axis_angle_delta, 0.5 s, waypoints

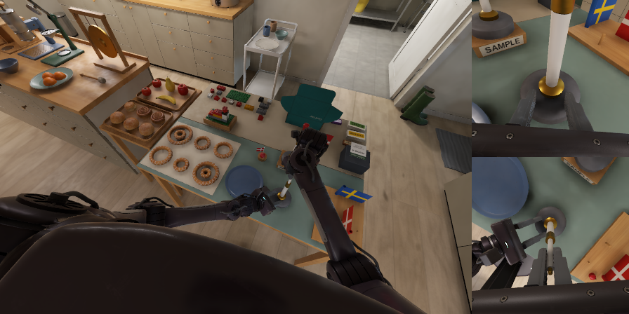R 505 -77 234, 0 0 -100, 54 -84 0, 8. L 482 -54 41, 60 -60 -53, -71 -71 0, 40. Base. Camera 119 24 845, 54 18 -82, 32 -95 0

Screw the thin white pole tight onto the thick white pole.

right position: 0.0 0.0 -0.1; rotation: 0.00 0.00 1.00 6.7; gripper: 2.3
left position: -0.4 0.4 -1.4; rotation: 0.74 0.68 -0.01 2.3
base: 0.0 0.0 0.0
